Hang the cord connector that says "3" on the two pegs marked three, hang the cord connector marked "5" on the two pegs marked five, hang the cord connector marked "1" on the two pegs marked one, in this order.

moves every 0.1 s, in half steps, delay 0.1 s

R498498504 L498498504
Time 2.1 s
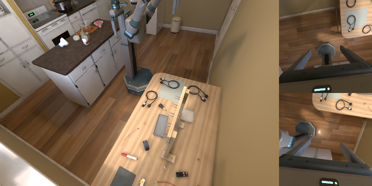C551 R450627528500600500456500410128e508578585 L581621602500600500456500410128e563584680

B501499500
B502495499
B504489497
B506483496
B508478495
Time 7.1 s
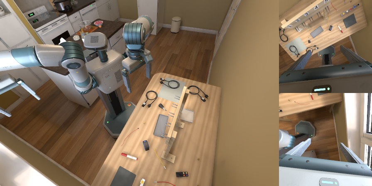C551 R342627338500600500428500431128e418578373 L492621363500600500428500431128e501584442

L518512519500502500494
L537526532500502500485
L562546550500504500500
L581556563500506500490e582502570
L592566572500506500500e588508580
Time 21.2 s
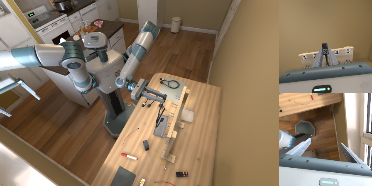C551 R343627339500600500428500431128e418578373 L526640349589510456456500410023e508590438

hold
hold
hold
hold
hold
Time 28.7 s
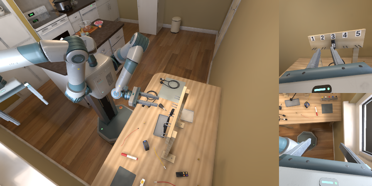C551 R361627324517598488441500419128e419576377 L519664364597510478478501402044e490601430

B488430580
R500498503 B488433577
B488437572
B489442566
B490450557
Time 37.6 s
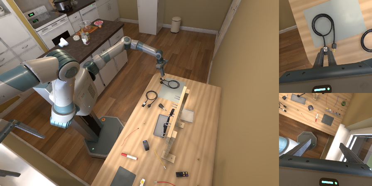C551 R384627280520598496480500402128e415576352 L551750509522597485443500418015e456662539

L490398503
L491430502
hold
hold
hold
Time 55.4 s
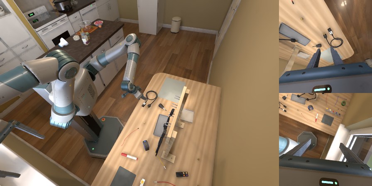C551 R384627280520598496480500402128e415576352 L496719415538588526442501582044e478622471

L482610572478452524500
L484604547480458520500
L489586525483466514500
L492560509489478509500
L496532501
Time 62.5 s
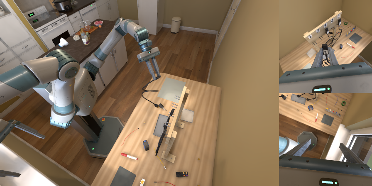C551 R384627280520598496480500402128e415576352 L519640391532577445414500449023e459606502

L568490472467448470500
L562496474472452469500
L558502475475456467500e493468454
L556506477477456467500e519494448
L550508479480460467500e535510445
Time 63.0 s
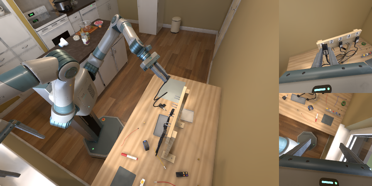C551 R384627280520598496480500402128e415576352 L535639385569552449440500420023e454599498

L541506481484466472500
L525502487489478481500
L510496494494488490500
hold
L497496503499498498500
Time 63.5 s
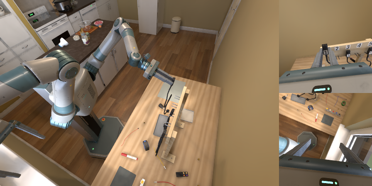C551 R385627280520598496480500402128e415576352 L542640382584536459457500410023e459601489

hold
hold
hold
L497498500
hold
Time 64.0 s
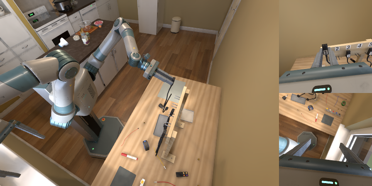C551 R384627280520598496480500402128e415576352 L542640382584536460457500410023e460601489

hold
hold
L496498501
hold
hold
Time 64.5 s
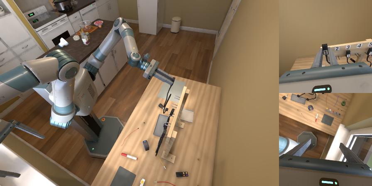C551 R384627280520598496480500402128e415576352 L542640382584536460457500410023e460601489

L496496501
hold
hold
hold
hold
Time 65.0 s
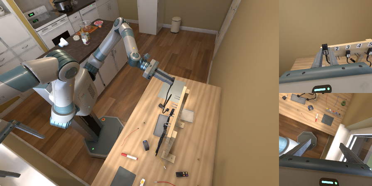C551 R384627280520598496480500402128e415576352 L541640382584536460457500410023e460601489

hold
hold
hold
hold
hold
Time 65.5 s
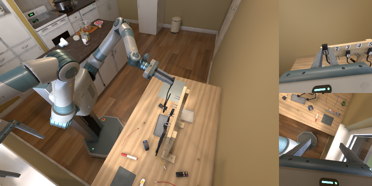C551 R384627280520598496480500402128e415576352 L541640382584536460457500410023e460601489

hold
hold
hold
hold
hold
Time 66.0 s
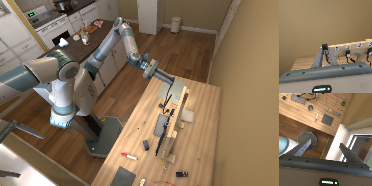C551 R384627280520598496480500402128e415576352 L541640382584536460457500410023e460601489

hold
hold
hold
hold
hold
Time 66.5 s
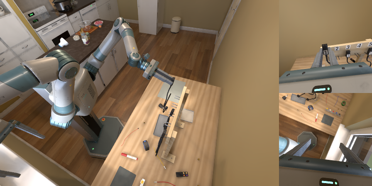C551 R384627280520598496480500402128e415576352 L541640382584536460457500410023e460601489

hold
hold
hold
hold
hold
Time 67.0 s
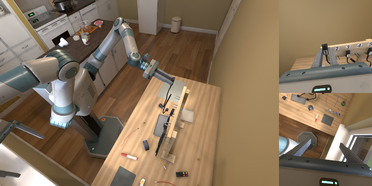C551 R384627280520598496480500402128e415576352 L541640382584536460457500410023e460601489

hold
hold
hold
hold
L502520499
L505544496
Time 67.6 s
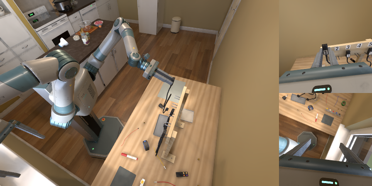C551 R384627280520598496480500402128e415576352 L541640382584536460457500410023e460601489

L509568495e536540493
L513578494e540546492
L519578492e539546488
L525570489e541546484
L531554484e536540478
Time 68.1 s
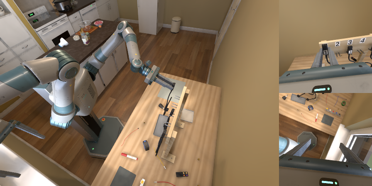C551 R384627280520598496480500402128e415576352 L544651381584536460457500410023e466608488

L537538482e532534476
L539528481e526528475
L536524483e523526478
L524526488e520526483
L513530494e518526490
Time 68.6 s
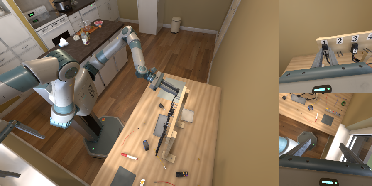C551 R384627280520598496480500402128e415576352 L552662377584536460457500410023e472614483

L503532497e517526496
L498530501e514524498
L496520501e510516499
Le506510500
hold
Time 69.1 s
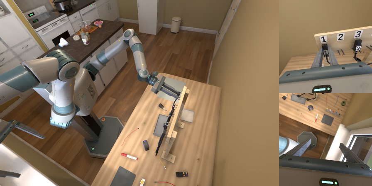C551 R384627280520598496480500402128e415576352 L553668376584536460457500410023e475619482

L497500500500502500500
hold
hold
hold
L498500501500500500521
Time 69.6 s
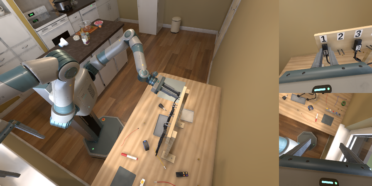C551 R384627280520598496480500402128e415576352 L553668376584535459456500410023e475619482

hold
L498500501
hold
L487494506
L469490513
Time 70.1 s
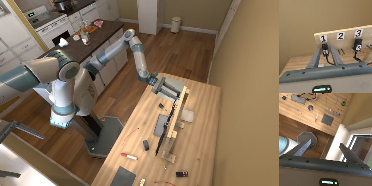C551 R384627280520598496480500402128e415576352 L554669376584535459456499410044e475620482

L450484524e481480524
L435482531
L425476534
L419472537
L420466536e464464538
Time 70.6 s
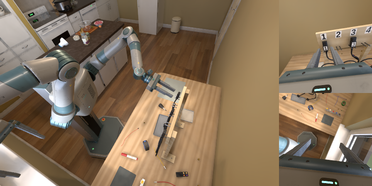C551 R384627280520598496480500402128e415576352 L544666381584535459456499410044e472616488

L423458536
L433454530
L447458524
L463468515
hold
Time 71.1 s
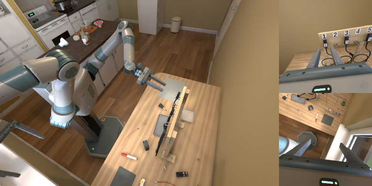C551 R384627280520598496480500402128e415576352 L530658388584535459456499410044e464609496

hold
L497496503
hold
hold
hold
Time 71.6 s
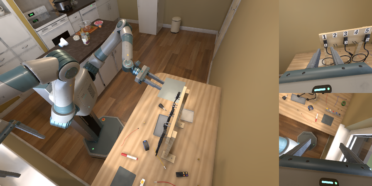C551 R384627280520598496480500402128e415576352 L528656389584535459456499410044e462607497

L497498500
hold
hold
hold
hold
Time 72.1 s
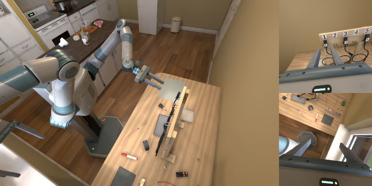C551 R384627280520598496480500402128e415576352 L528656389584535459456500410044e462607497

hold
hold
hold
hold
hold
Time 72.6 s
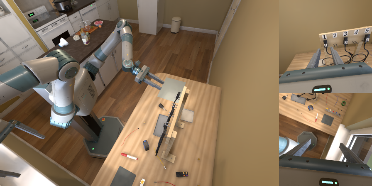C551 R384627280520598496480500402128e415576352 L528656389584535459456500410044e462607497

done
